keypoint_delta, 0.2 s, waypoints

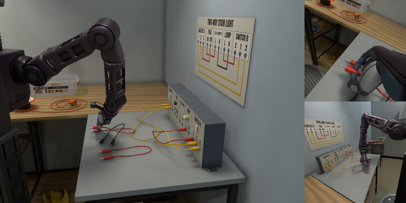R -236 470 1002, -37 93 -8, -22 0 98, 2, tips 15 28 90, 16 47 91, 6 38 53, -9 34 48, -18 34 43. Base. Camera 1309, 0 32 95, 100 0 0

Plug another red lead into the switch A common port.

R505487500499500505501500496t502515492i503486490m500500500r500500500l500500500 B500500500
